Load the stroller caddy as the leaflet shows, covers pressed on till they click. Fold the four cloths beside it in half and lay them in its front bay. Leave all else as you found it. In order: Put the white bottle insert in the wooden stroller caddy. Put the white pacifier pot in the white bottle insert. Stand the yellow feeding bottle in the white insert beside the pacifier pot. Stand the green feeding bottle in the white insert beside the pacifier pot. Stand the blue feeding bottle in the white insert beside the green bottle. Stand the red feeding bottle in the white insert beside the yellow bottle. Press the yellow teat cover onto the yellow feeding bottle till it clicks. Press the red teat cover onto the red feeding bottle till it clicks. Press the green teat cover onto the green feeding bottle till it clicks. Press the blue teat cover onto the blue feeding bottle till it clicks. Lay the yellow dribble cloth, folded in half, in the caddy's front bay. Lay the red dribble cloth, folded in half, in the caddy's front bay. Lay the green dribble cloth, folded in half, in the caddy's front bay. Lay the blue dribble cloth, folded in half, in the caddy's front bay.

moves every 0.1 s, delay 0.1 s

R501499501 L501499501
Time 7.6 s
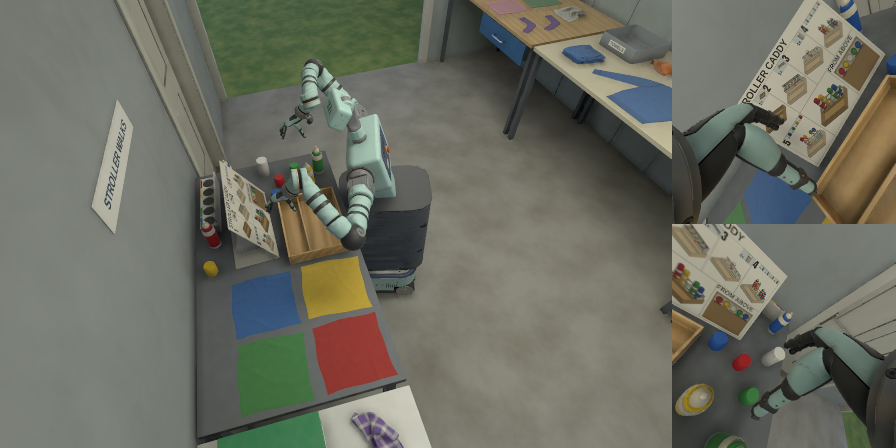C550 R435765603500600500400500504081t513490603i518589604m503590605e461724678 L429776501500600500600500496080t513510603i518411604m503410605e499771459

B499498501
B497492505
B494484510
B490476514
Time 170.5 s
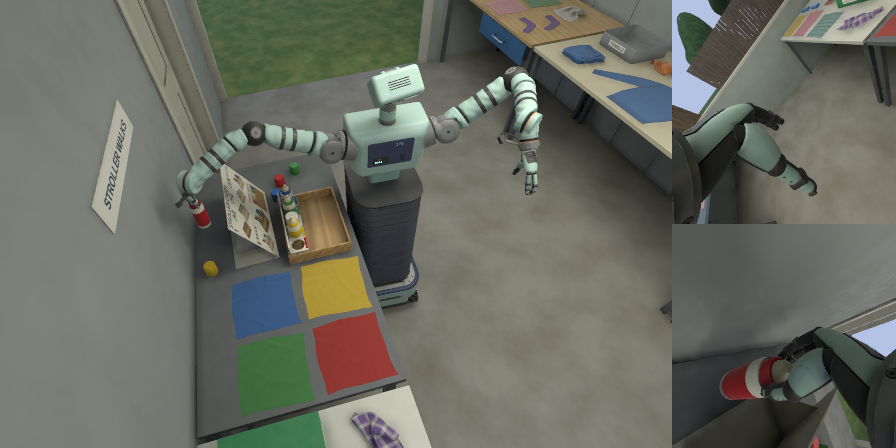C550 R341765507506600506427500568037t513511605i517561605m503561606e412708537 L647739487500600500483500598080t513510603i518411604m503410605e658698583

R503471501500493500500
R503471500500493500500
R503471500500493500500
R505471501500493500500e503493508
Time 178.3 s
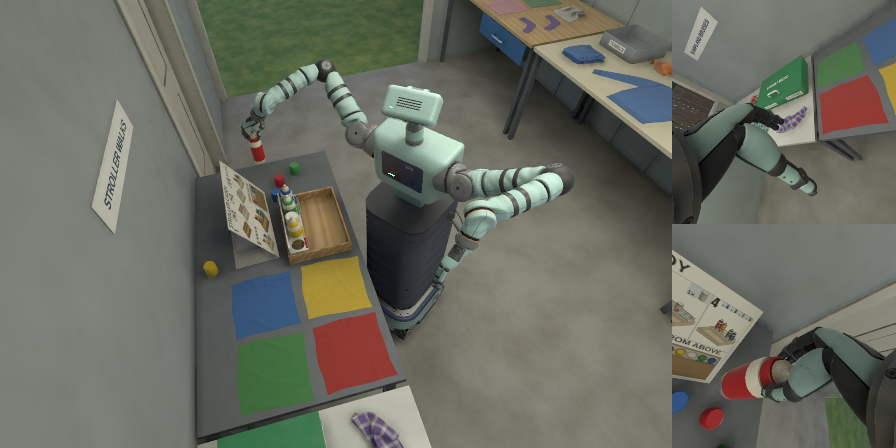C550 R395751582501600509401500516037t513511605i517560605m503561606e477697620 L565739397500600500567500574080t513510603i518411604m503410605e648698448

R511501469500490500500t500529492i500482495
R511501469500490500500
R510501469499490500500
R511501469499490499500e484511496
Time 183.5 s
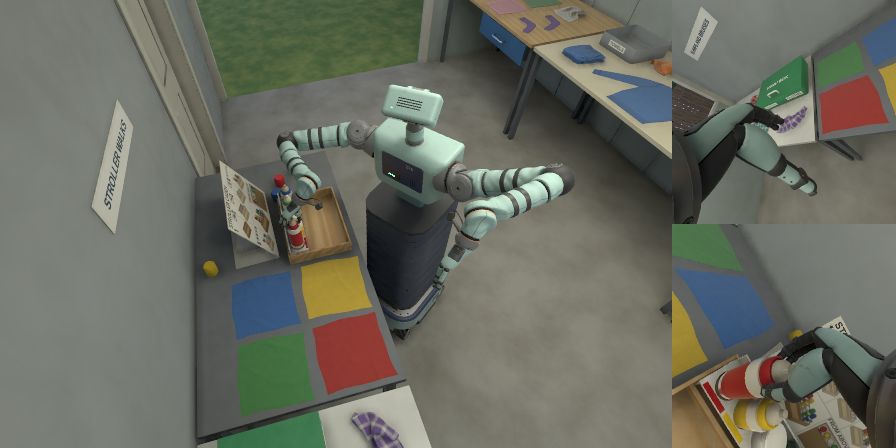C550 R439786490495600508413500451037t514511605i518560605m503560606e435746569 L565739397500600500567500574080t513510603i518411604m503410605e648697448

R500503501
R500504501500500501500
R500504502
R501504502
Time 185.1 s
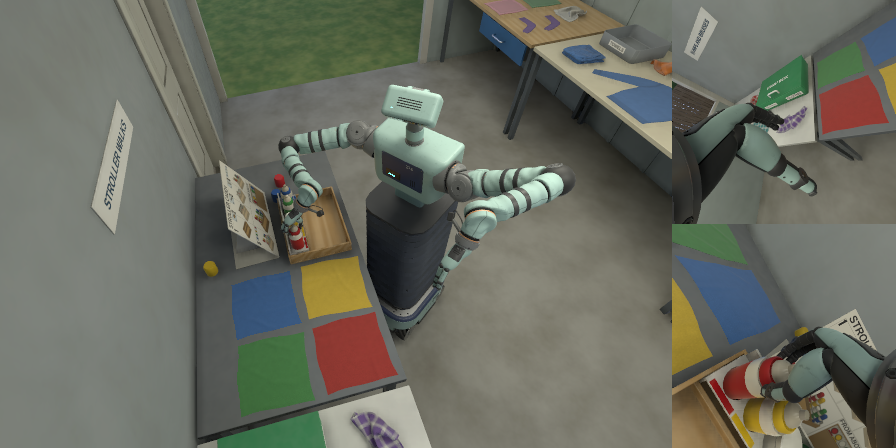C550 R439796490495599509413500451037t513511605i518560605m503560606e435752569 L565739397500600500567500574080t513510603i518411604m503410605e648697448

R500504501
R500504501
R500504502
R501504502
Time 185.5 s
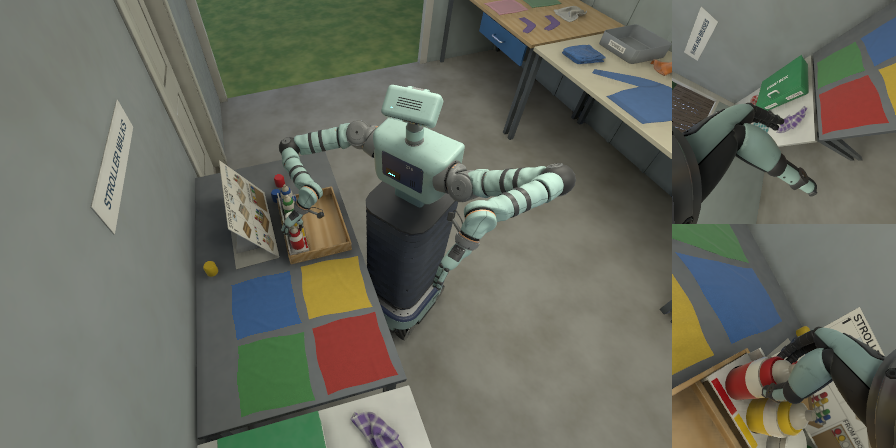C550 R438799490495599509413500451037t512511604i518560605m503561606e436753569 L565739397500600500567500574080t513510603i518411604m503410605e648697448

R501503502
R500503501
R500504501
R500504502t503529493
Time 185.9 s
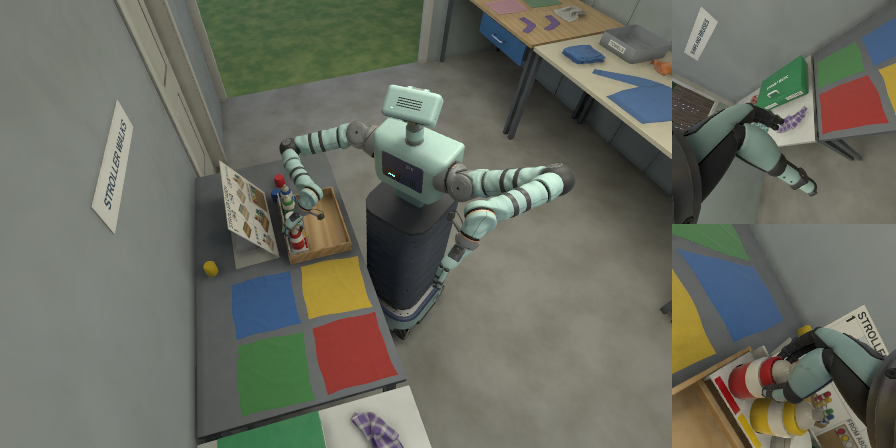C550 R439801490495599509413500451037t512511604i518560605m503561606e436754569 L565739397500600500567500574080t513510603i518411604m503410605e648697448

R500504502
R500498502
hold
hold
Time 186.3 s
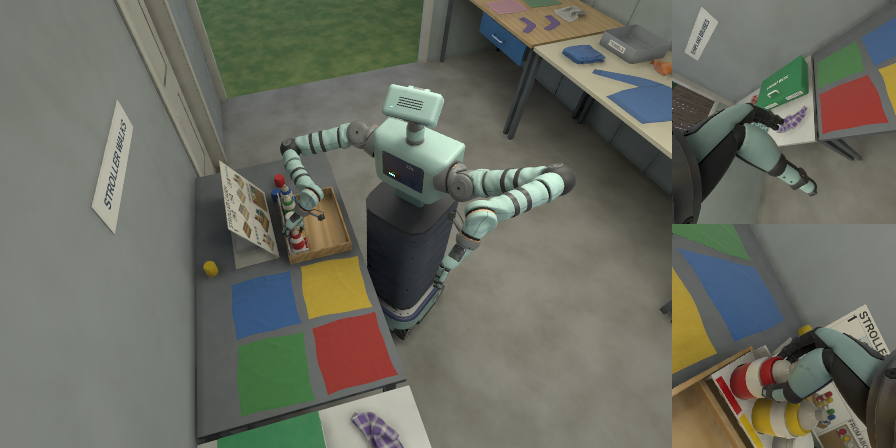C550 R439801490495599509413499451037t513511604i518560605m503561606e436755569 L566739397500600500567500574080t513510603i518411604m503410605e647697448

hold
hold
hold
Rt501515498i500491498m500494498
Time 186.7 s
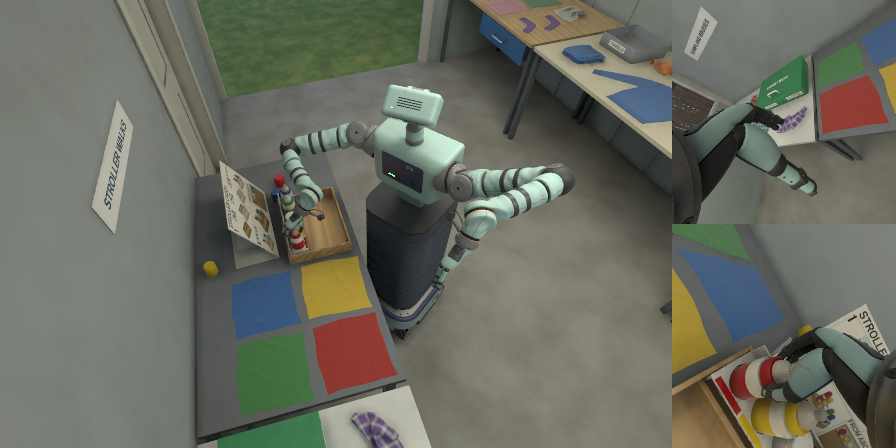C550 R439802490495599509413500451037t513511604i518560605m503561606e436755569 L565739397500600500567500574080t513510603i518411604m503410605e648697448

R499499501t499500500i500499500m500499500
Rt500499500i500501500m500501500
R500499502t500499500i500502500m500502500
Rt500499500i500503500m500503500
Rt500498500i500503500m500503500
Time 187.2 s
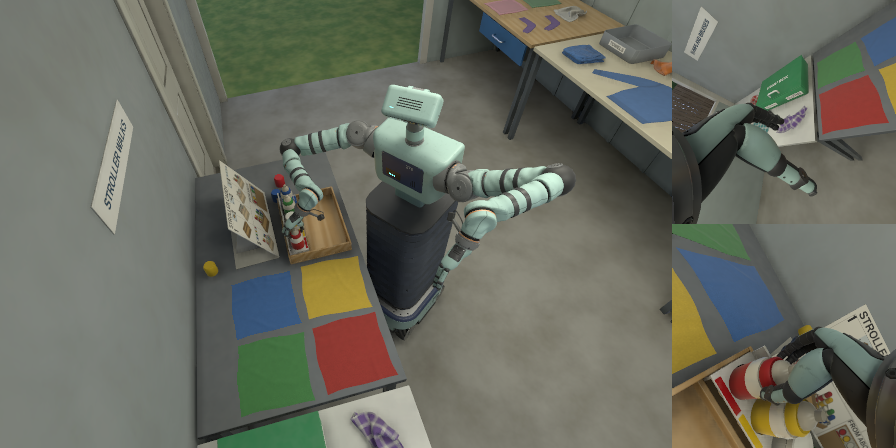C550 R439802490495599509413500451042t513508604i518563606m503563606e436755569 L565739397500600500567500574080t513510603i518411604m503410605e648697448

Rt500494500i500509500m500509500
Rt500491500i500513500m500514500
Rt500488500i500516500m500516500
Rt500493500
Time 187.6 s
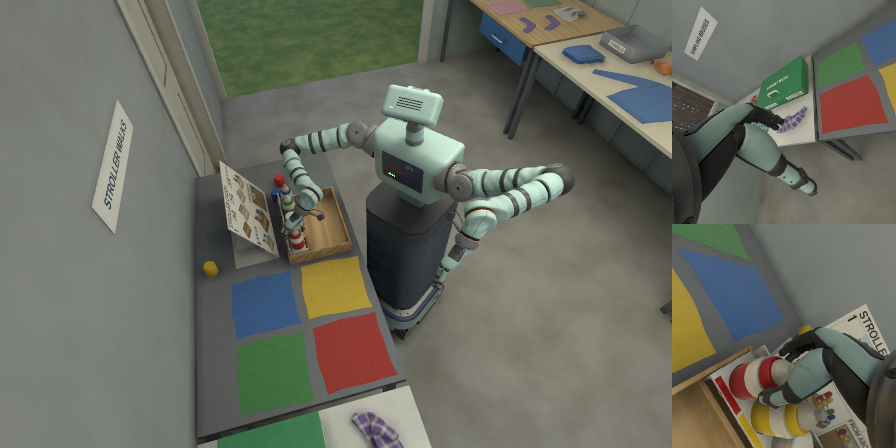C550 R439802490495599509413500451064t513499605i518576606m503576606e436755569 L565739397500600500567500574080t513510603i518411604m503410605e648697448

hold
hold
Rt500501500
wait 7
R500483502
R501468502
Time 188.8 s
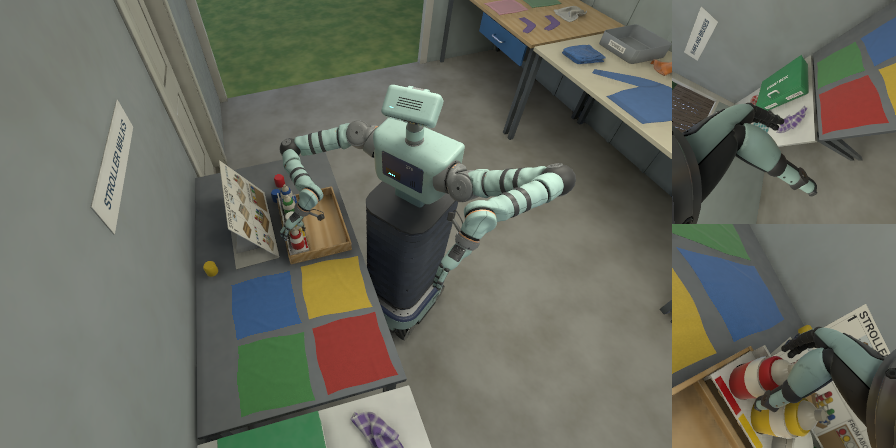C550 R439802490495599509413500451072t513497605i518581606m503582606e436755569 L565739397500600500567500574080t513510603i518411604m503410605e648697448

R501463502
R499463504500501499500
R489471518499504499500
R478480534498508499500
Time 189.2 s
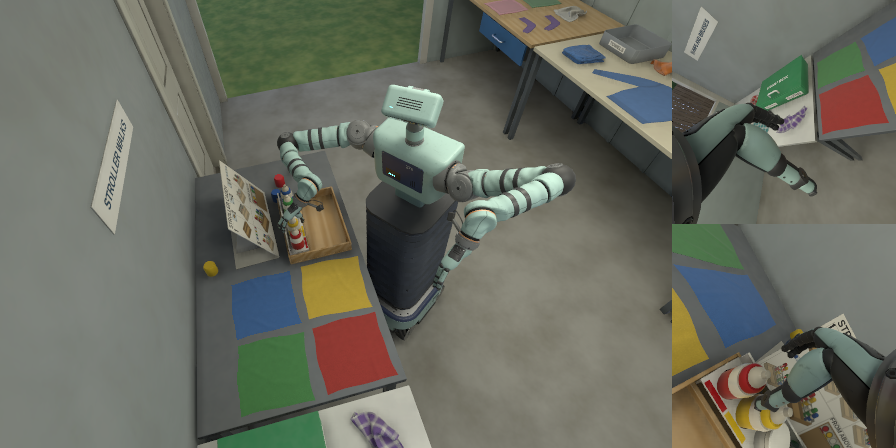C550 R438785491495600508412500452072t513497605i518581606m503582606e435743573 L566739397500600500567500574080t513510603i518411604m503410605e648697448

R474483542498509499500
R473483543498509499500
R474483542498509499500
R474484541498509499500
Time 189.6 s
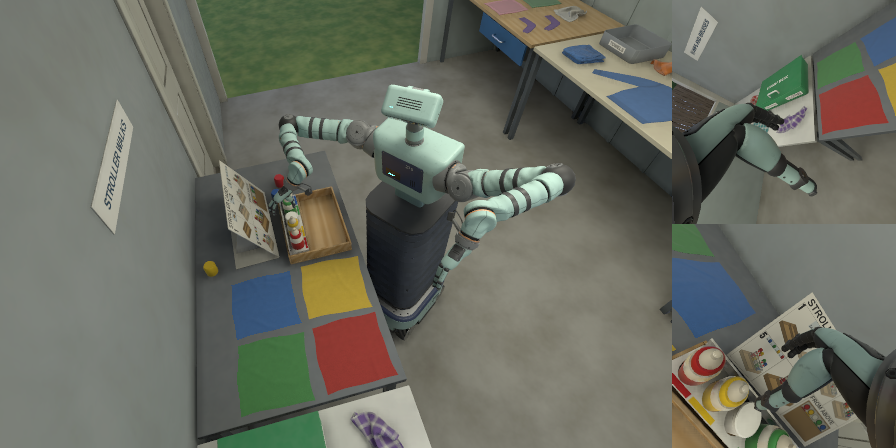C550 R427778509498600505406499465072t513497605i518581606m503582606e440732593 L565739397500600500567500574080t513510603i518411604m503410605e648697448

R474484540498509499500
R473483541498509499500
R473483542498509499500
R474484542498510499500
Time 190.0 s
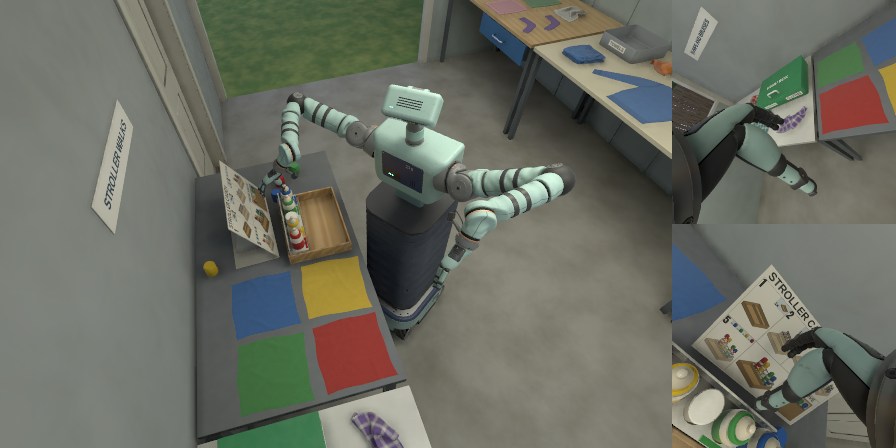C550 R416771527500600502402500478072t513497605i518581606m503582606e451716608 L565739397500600500567500574080t513510603i518411604m503410605e648698448

R475486542499514499500
R475489541500517500500
R475491541500518500500
R475491541500518500500
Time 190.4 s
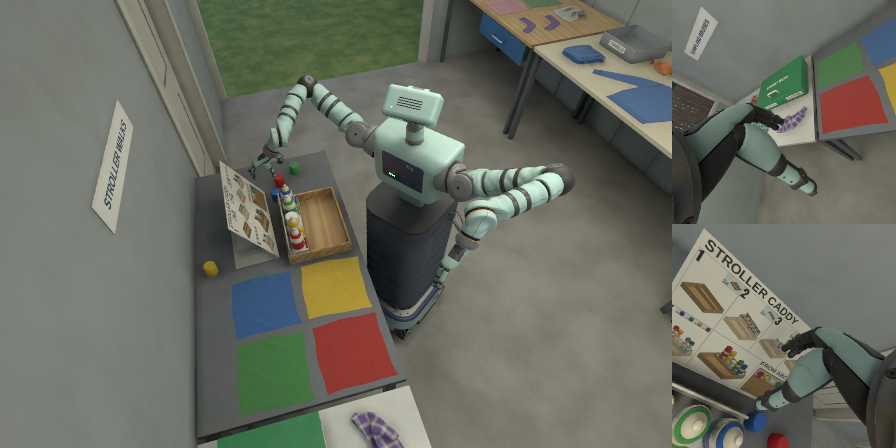C550 R405765545501600500400501500072t513497605i518581606m503582606e461706613 L566739397500600500567500574080t513510603i518411604m503410605e648698448

R475490541501518501500
R475491542501518501500
R475491541501518500500
R476491541500518500500
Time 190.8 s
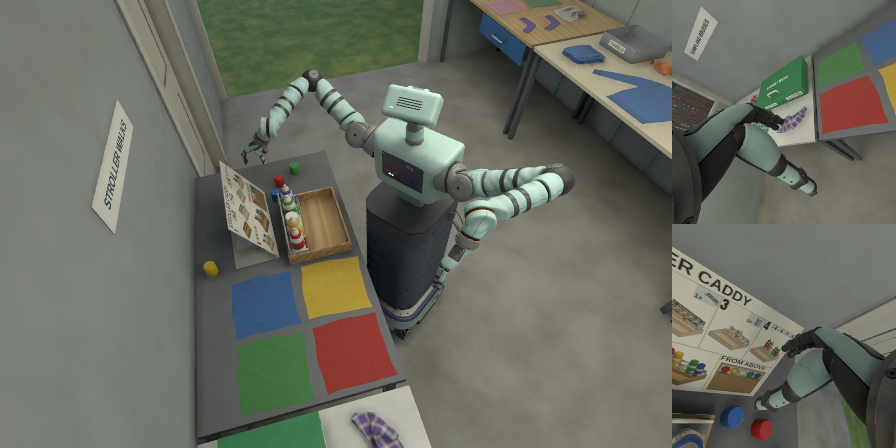C550 R394761563500600500404501528072t513497605i518581606m503582606e464703614 L565739397500600500567500574080t513510603i518411604m503410605e648698448

R476492541500518500500
R478492541501517500500
R491494543501516501500e504498502
R506498545501514501500
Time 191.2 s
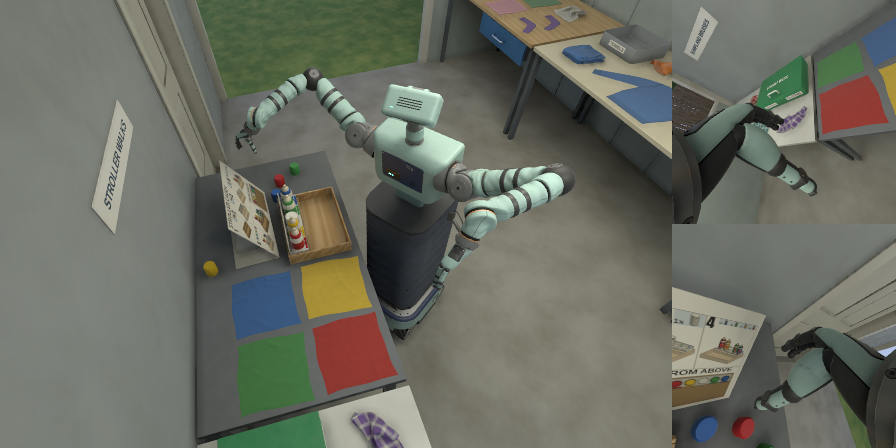C550 R385758581501600499415501552072t513497605i518581606m503582606e466701615 L565739397500600500567500574080t513510603i518411604m503410605e648698448

R513499546501513500500
R514498545500513500500
R513499545500514500500
R512499545501514499500
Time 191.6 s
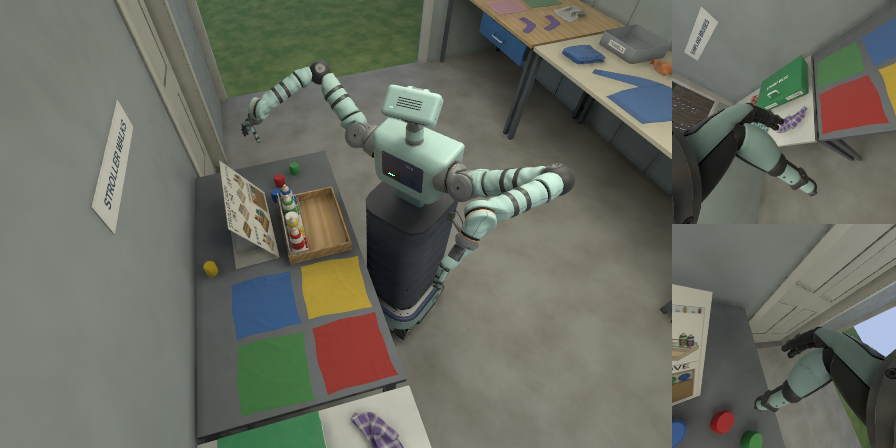C550 R391757601500600499427500569072t513497605i518581606m503582606e475694616 L566739397500600500567500574080t513510603i518411604m503410605e648698448

R512499545501513499500
R512500546500513500500e512495504
R512499546500514500500e510497504
R513499546501514500500
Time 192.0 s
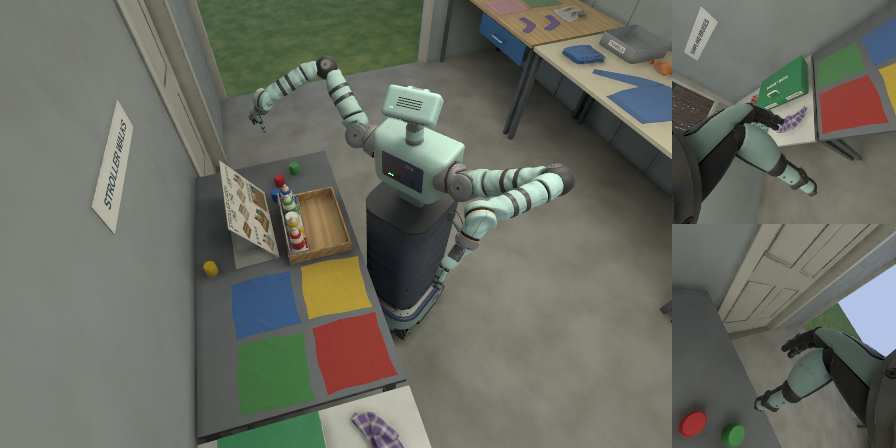C550 R397757620500600499443501582072t513497605i518581606m503582606e481692618 L565739397500600500567500574080t513510603i518411604m503410605e648698448

R513499545501513500500
R512499545500513500500
R512499545500513499500
R512499545500513499500
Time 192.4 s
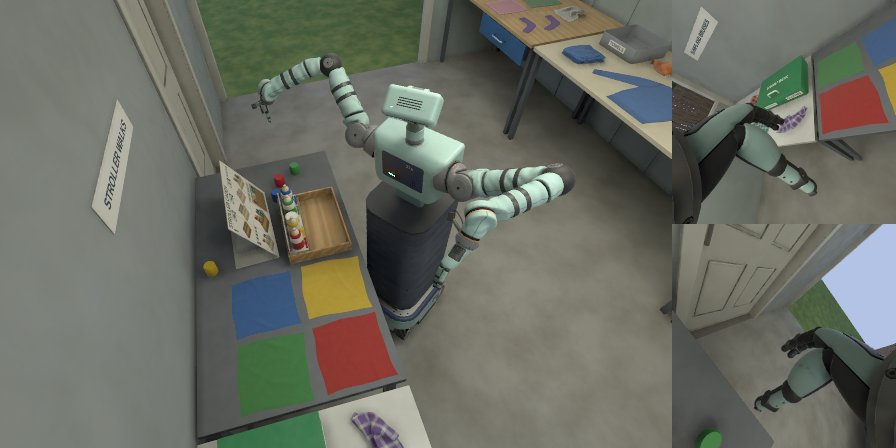C550 R403757640500600499462501592072t513497605i518581606m503582606e484691618 L566739397500600500567500574080t513510603i518411604m503410605e648698448

R513499545501514500500
R512499542501513500500e499505504
R507499526501507500500
R502500509
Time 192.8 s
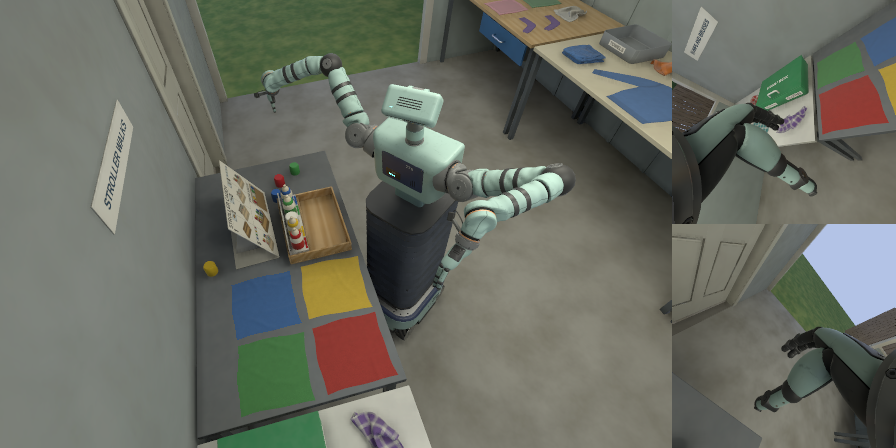C550 R409756658500600499480501598072t513497605i518581606m503582606e484692620 L565739397500600500567500574080t513510603i518411604m503410605e648698448

hold
R499500501500500500500
hold
hold
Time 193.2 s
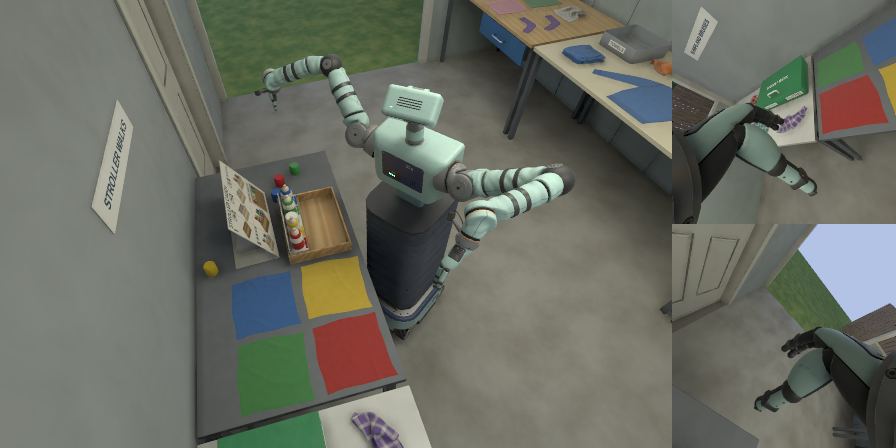C550 R409756659500600500480500598072t513497605i518581606m503582606e484692620 L566739397500600500567500574080t513510603i518411604m503410605e647698448

B501500505
R500500501 B503501514
B505503524
B507504534
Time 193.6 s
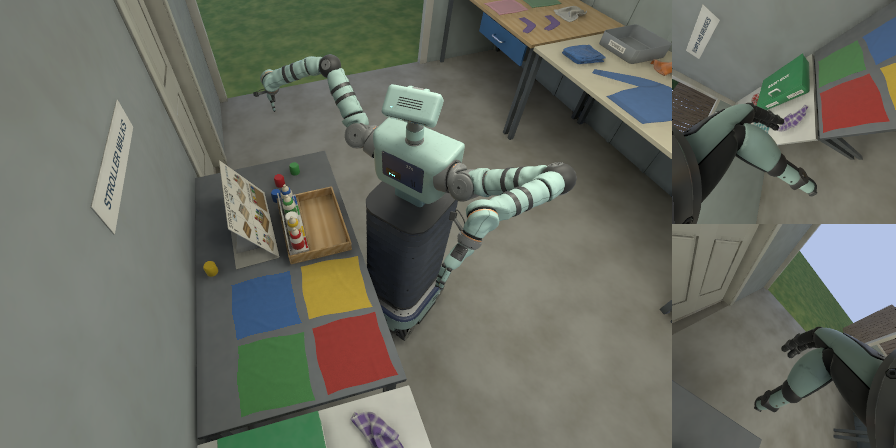C550 R405756653500600500478500597072t513497605i518581606m503582606e480692615 L569739397500600500565500576080t513510603i518411604m503410605e651698450

B509504543
B511505551
B512506558
B513506565
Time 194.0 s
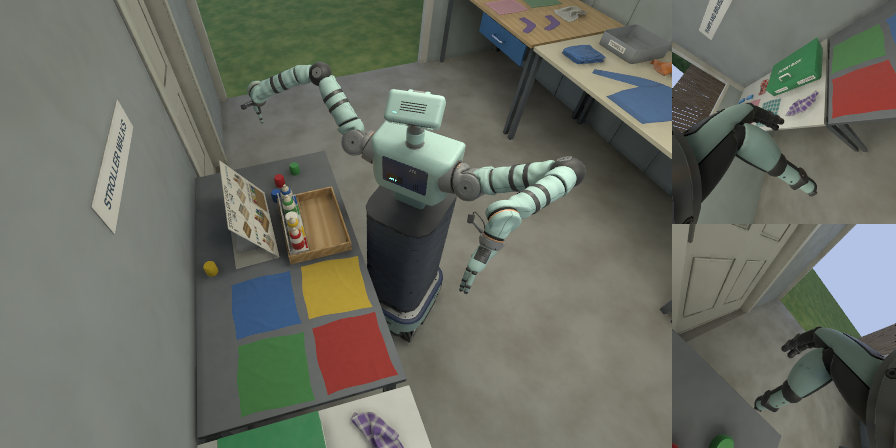C550 R389756625500600500464500593072t513497605i518581606m503582606e468692596 L588739394500600500553500585080t513510603i518411604m503410605e662698459

B514507570
B515508575
B516508577
B516508578
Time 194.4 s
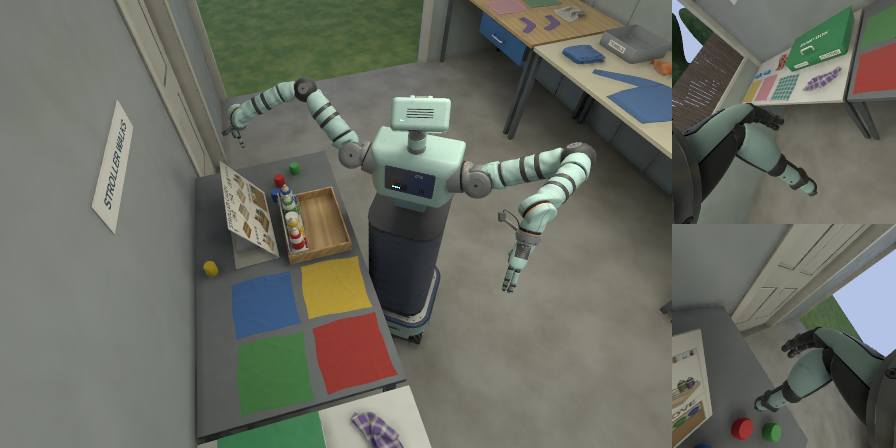C550 R373756577500600500444500583072t513497605i518581606m503582606e456692566 L618739396500600500533500594080t513510603i518411604m503410605e675698476

B516508578
B516508577
B515508574
B514507570
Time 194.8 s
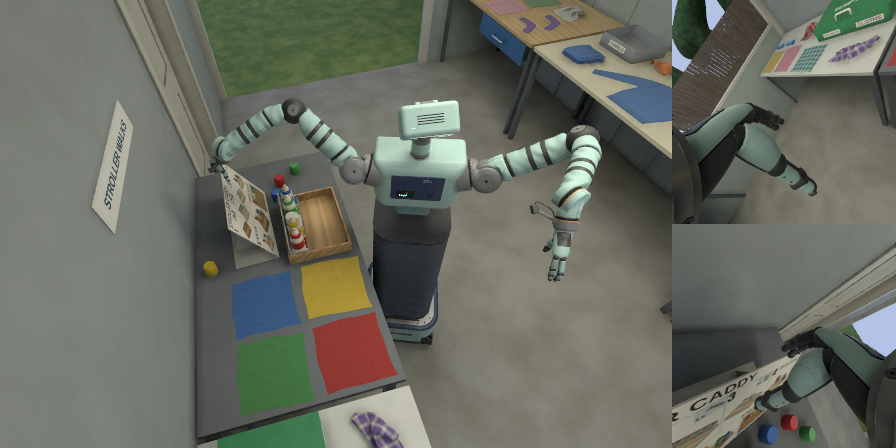C550 R366757522500600500426500567072t513497605i518581606m503582606e450692531 L648739405500600500509500600080t513510603i518411604m503410605e685698497

B513507565
B512506558
B511505550
B509504543
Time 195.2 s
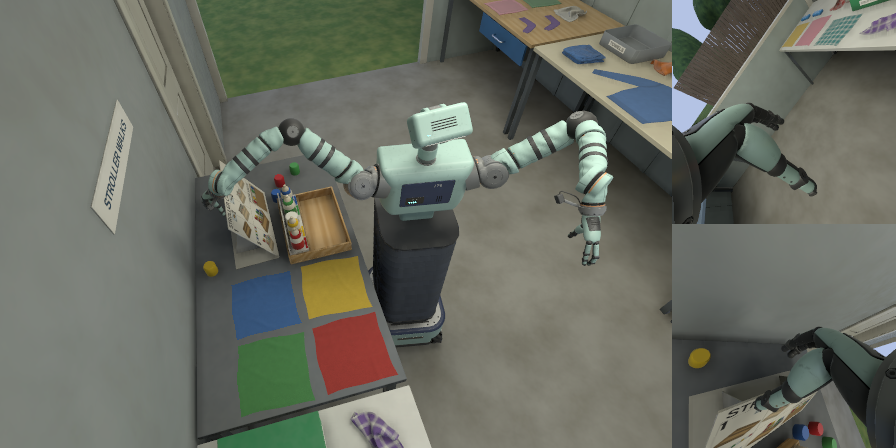C550 R372756479500600500414500552072t513497605i518581606m503582606e452692505 L671739418500600500490500600080t513510603i518411604m503410605e689698514

B507503534
B505502524
B503502514
B502499505
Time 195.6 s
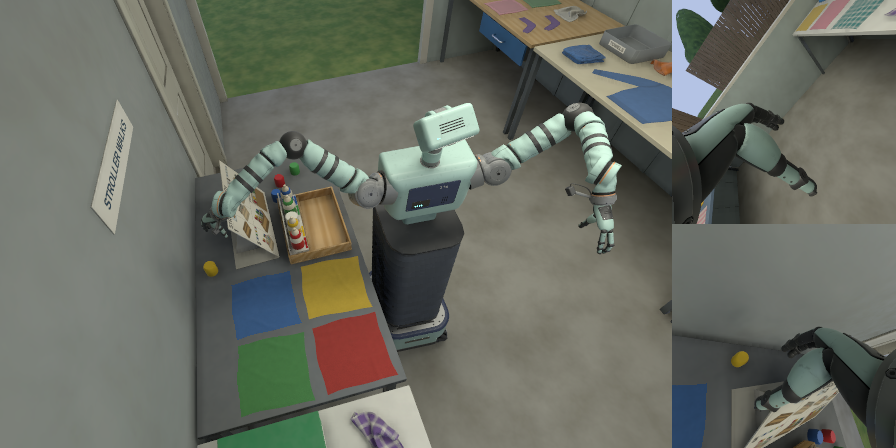C550 R378757457500600500410500543072t513497605i518581606m503582606e454692494 L681739425500600500481500598080t513510603i518411604m503410605e690698521

B505489500
B510475499
B514467499
B515467499
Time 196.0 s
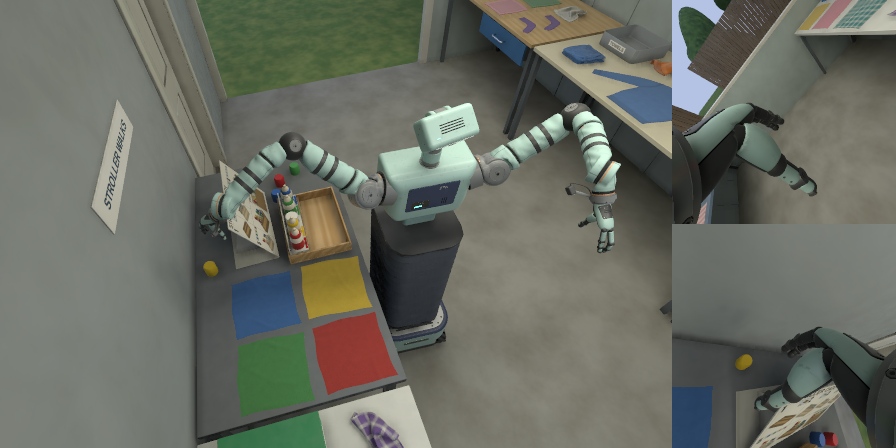C550 R373755454499600499410500543072t513497605i518581606m503582606e446693487 L676739423499600499480500598080t513510603i518411604m503410605e682698515

B511476500
hold
hold
hold
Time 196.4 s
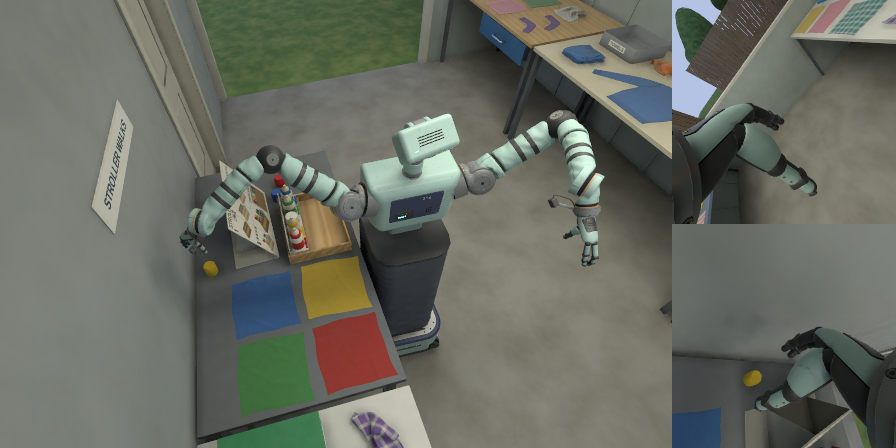C550 R362759445501600501410501543072t513497605i518581606m503582606e441691485 L664738414501600501480499598080t513510603i518411604m503410605e676698512

hold
hold
hold
hold
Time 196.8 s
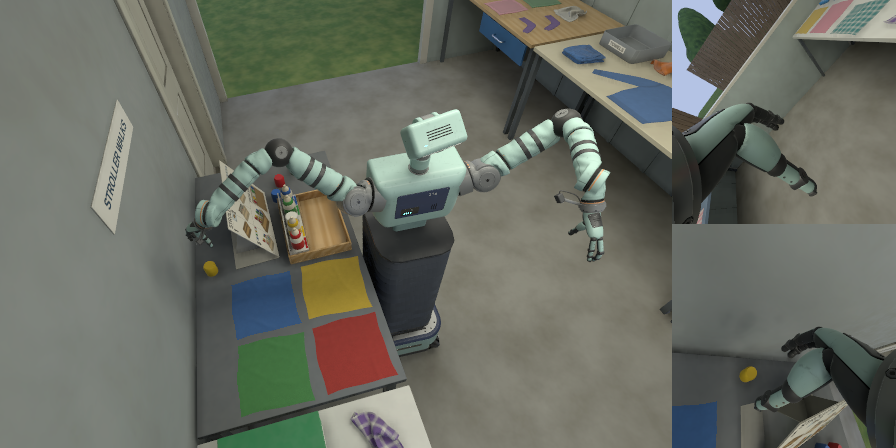C550 R365756448500600500410500543072t513497605i518581606m503582606e441692484 L668739417500600500480500598080t513510603i518411604m503410605e677698512

hold
hold
hold
hold
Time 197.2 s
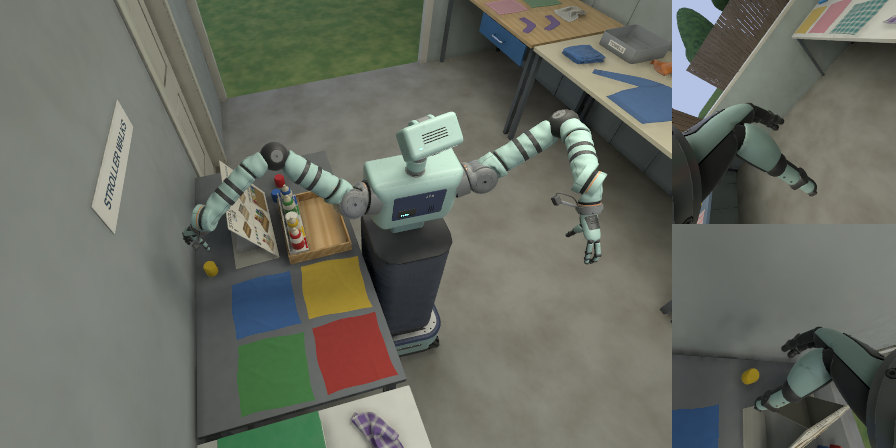C550 R364757447500600500410500543072t513497605i518581606m503582606e441692484 L667739416500600500480500598080t513510603i518411604m503410605e676698512

hold
hold
hold
R500500501500501500500t500499500i500501500m500501500
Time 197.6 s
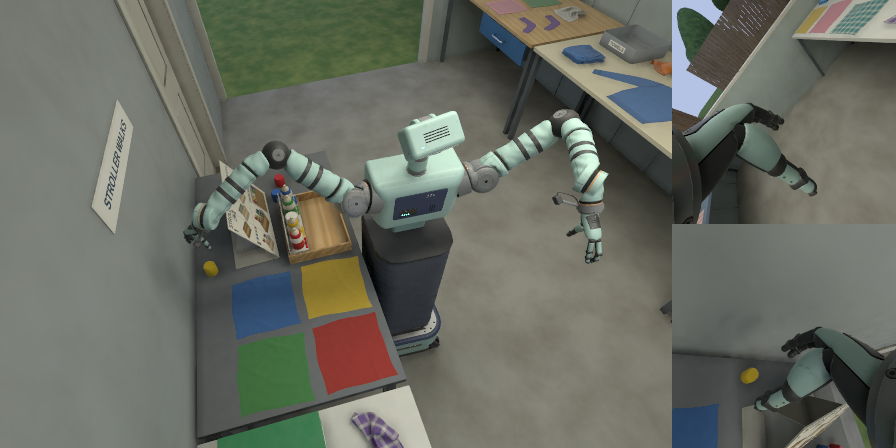C550 R364757447500600500410500543072t513497605i518581606m503582606e441692484 L667739416500600500480500598080t513510603i518411604m503410605e676698512

R496508506499504501500t500498500i500502500m500502500
R492517511498508501500
R489521513498510501500
R488522513499510502500
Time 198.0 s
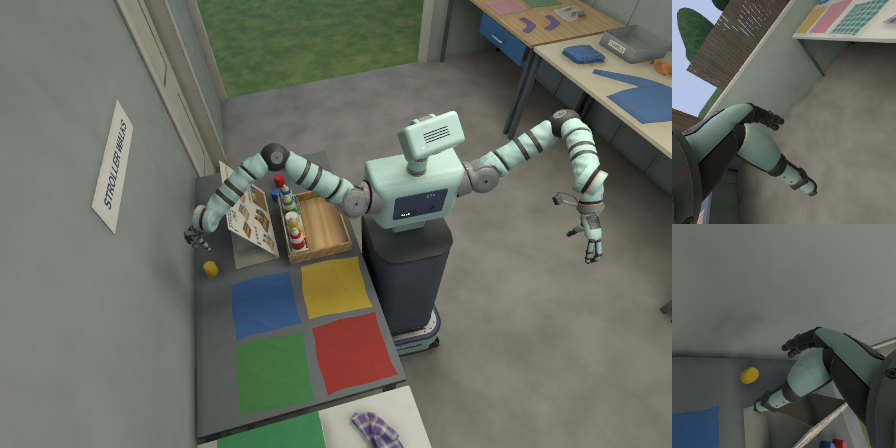C550 R362762450499600498414500551076t513495605i518583606m503583606e438695481 L667739416500600500480500598080t513510603i518411604m503410605e676698512

R489522512499510502500
R489521512498510502500
R490520513498509502500
R490520513499510502500
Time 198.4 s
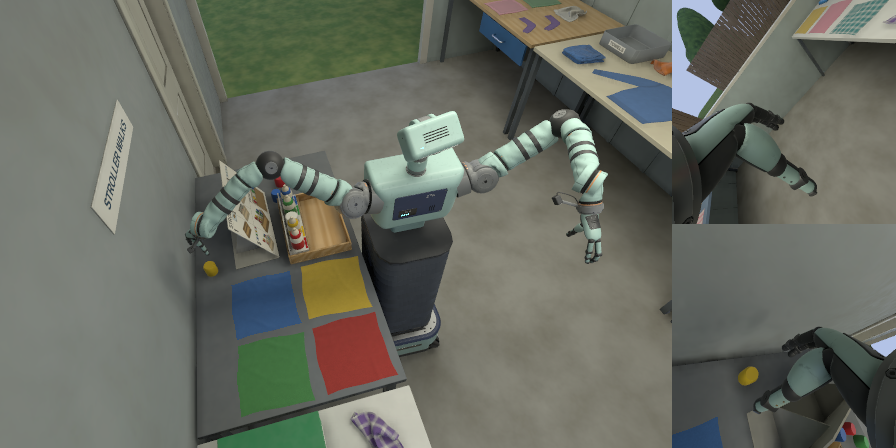C550 R356773455497600496423500563076t513495605i518584606m503583606e435699477 L667739416500600500480500598080t513510603i518411604m503410605e676698512

R490521513499510502500
R489521512498510502500
R489521512498510502500
R490522512499509502500
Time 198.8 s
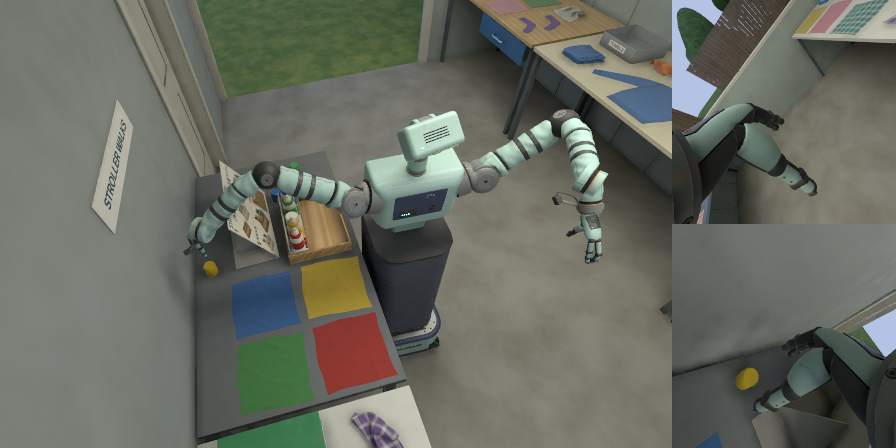C550 R352782460494600494432500573076t513495605i518584606m503583606e432704472 L667739416500600500480500598080t513510603i518411604m503410605e676698512

R492523511499507502500
R494525510499504501500
R496527509500503501500
R496527509500503502500
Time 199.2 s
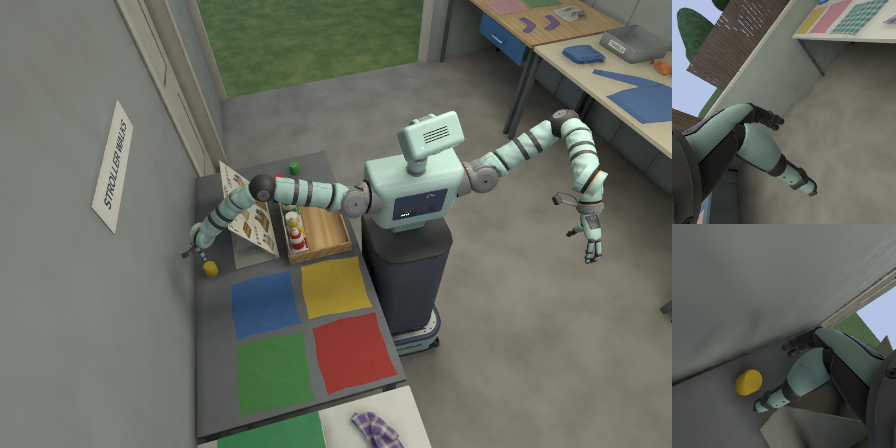C550 R348795465491599493441500580076t513495605i518584606m503583606e428715465 L667739416500600500480500598080t513510603i518411604m503410605e676698512

R495526509499503502500
R495527509499504501500
R496527509500504501500
R496525509500503501500e496526495
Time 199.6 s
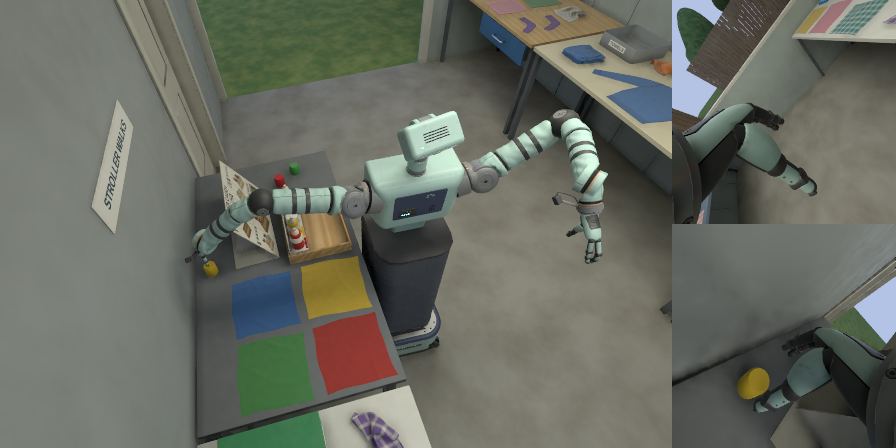C550 R346806468490599493445500583076t513495605i518584606m503583606e426723460 L667739416500600500480500598080t513510603i518411604m503410605e676698512

R498514506e497515501
R500503504e499505500
hold
hold
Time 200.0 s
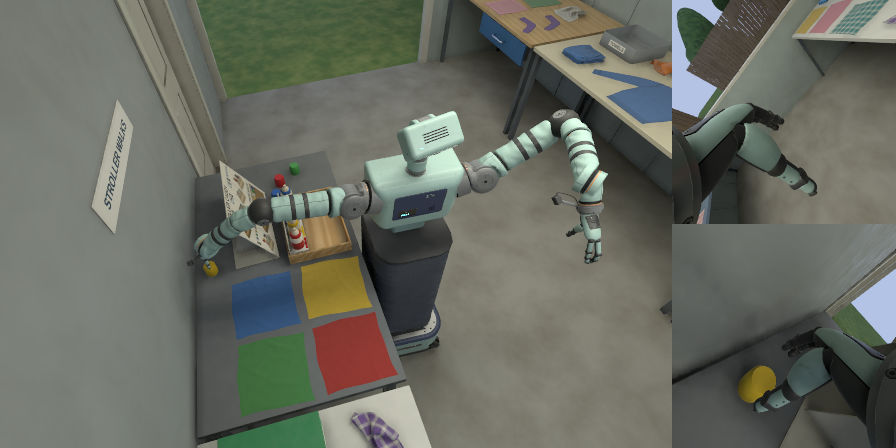C550 R345814471489599493447500585076t513495605i518584606m503583606e425730458 L667739416500600500480500598080t513510603i518411604m503410605e676698512

R500505500
R500513500
R500515501e497514502
R499514501e499513503
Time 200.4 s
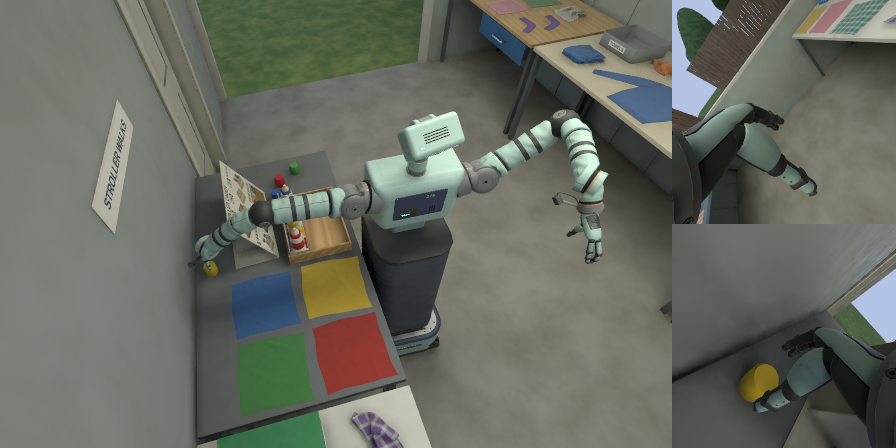C550 R345817471489599493447500585076t513495605i518584606m503583606e425733458 L667739416500600500480500598080t513510603i518411604m503410605e676698512

R500515501499500501500e498514503
R500515501e498515503
R500513501e498514504
R500514501e500515504
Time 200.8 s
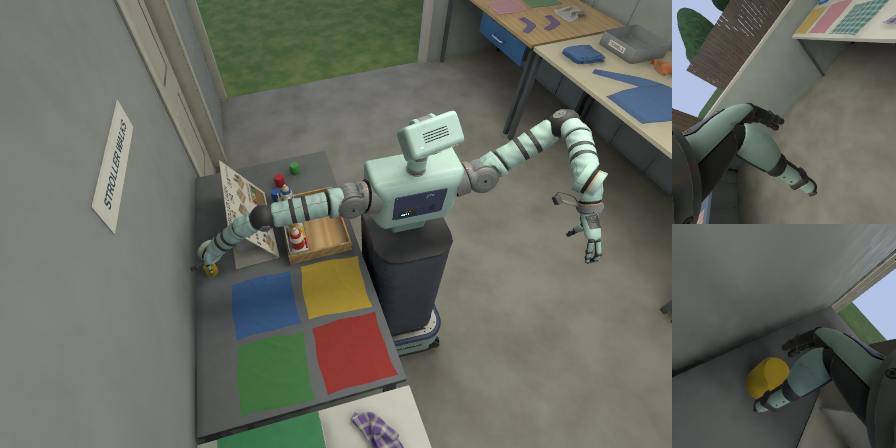C550 R344825471488599492447500585076t513495605i518583606m503583606e424741460 L667739416500600500480500598080t513510603i518411604m503410605e677698512

R500508501
hold
hold
hold
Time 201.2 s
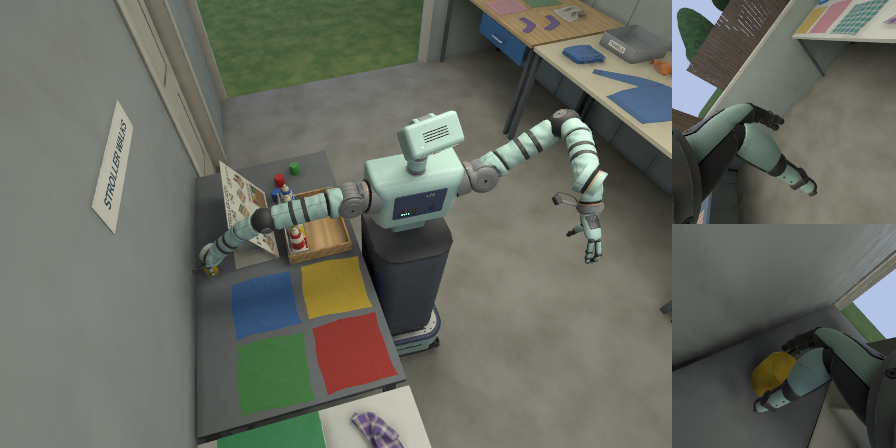C550 R344828471488599492447500585076t513495605i518584606m503583606e424744460 L667739416500600500480500598080t513510603i518411604m503410605e677698512

hold
hold
R502498501
hold
hold
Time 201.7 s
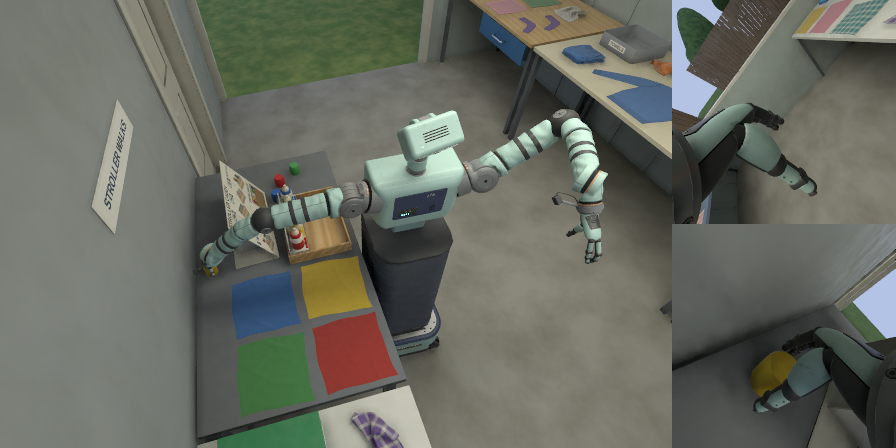C550 R344828471488599492447500585076t513495605i518584606m503583606e424743460 L667739416500600500480500598080t513510603i518411604m503410605e677698512

R501497500
hold
hold
Rt500505500i500496500m500496500
hold
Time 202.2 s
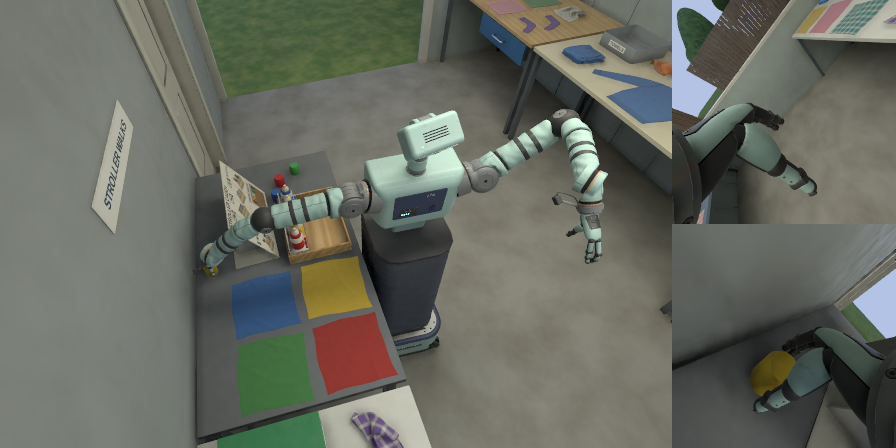C550 R345828471488599492447500585074t513496605i518582606m503583606e424743460 L667739416500600500480500598080t513510603i518411604m503410605e677698512

hold
Rt500504500i500497500m500496500
Rt500504500i500497500m500496500
Rt500504500i500497500m500496500
Rt500504500i500497500m500496500
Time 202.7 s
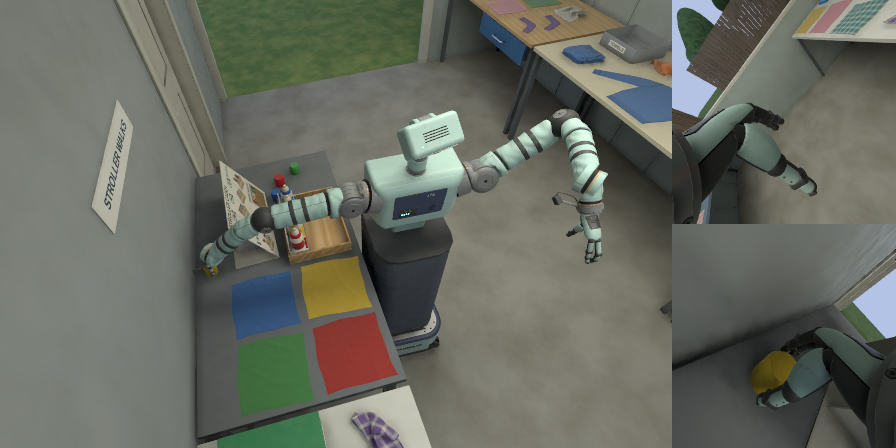C550 R345828471488599492447500585062t513502605i518577606m503577606e424743460 L667739416500600500480500598080t513510603i518411604m503410605e677698512

Rt500504500i500497500m500495500
Rt500504500i500497500m500495500
Rt500504500i500497500m500495500
Rt500504500i500497500m500495500
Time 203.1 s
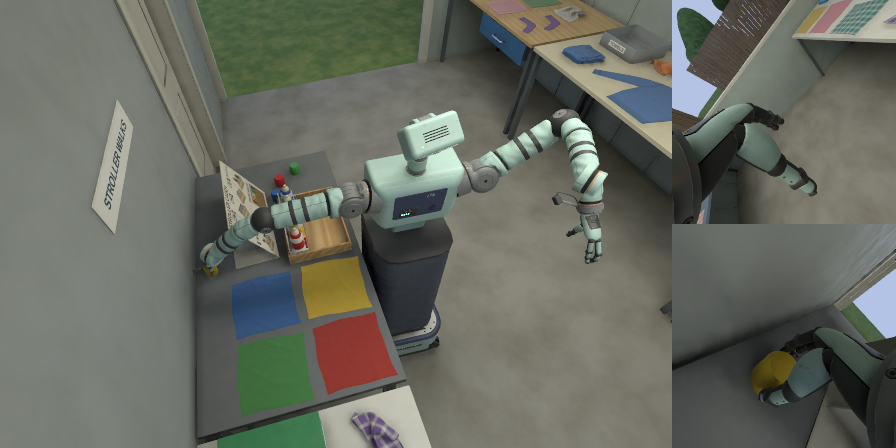C550 R345828471488599492447500585054t513506605i518574606m503572606e424743460 L667739416500600500480500598080t513510603i518411604m503410605e677698512

Rt500504500i500497500m500494500
Rt500504500i500497500m500494500
Rt500499500i500496500m500499500
Ri500496500m500500499
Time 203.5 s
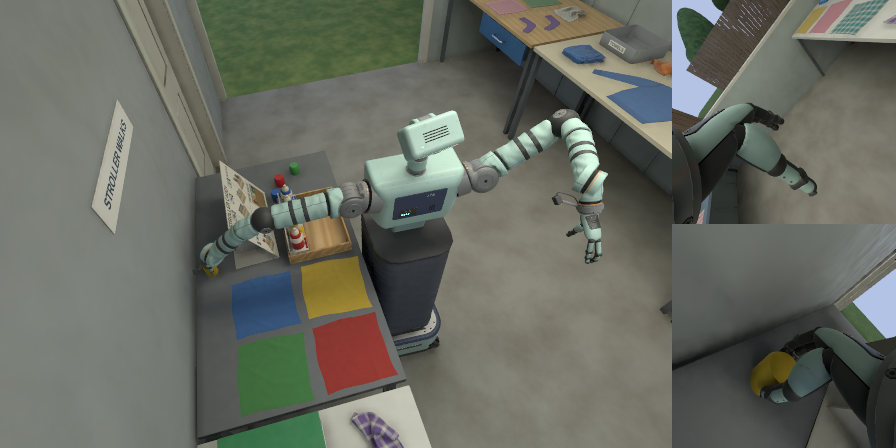C550 R345828471488599492447500585047t513509605i518570606m503567606e424743460 L667739416500600500480500598080t513510603i518411604m503410605e677698512

Ri500496500
Ri500495500
Ri500498500
Rt500513499i499493499m500496499
Rt502527495i499485497m501491498
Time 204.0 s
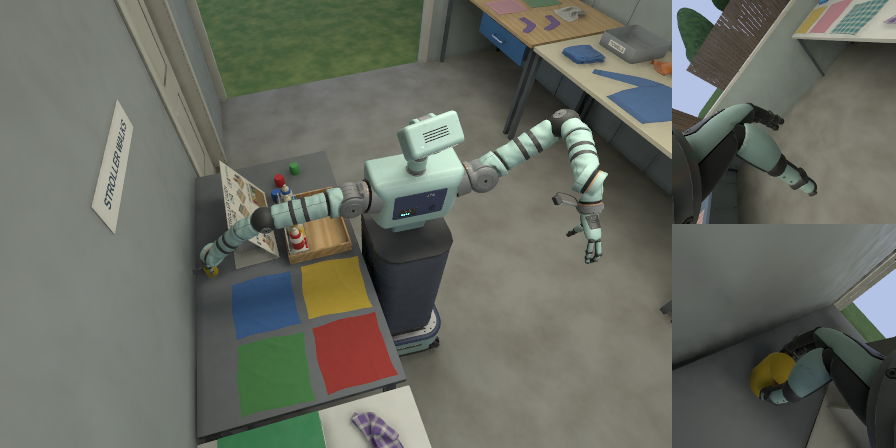C550 R345828471488599492447500585047t513507605i518566606m503567605e424743460 L667739416500600500480500598080t513510603i518411604m503410605e677698512

Rt503536490i499479494m501488497
Rt503533491i500479494
Rt503534490i499476493m500486497
hold
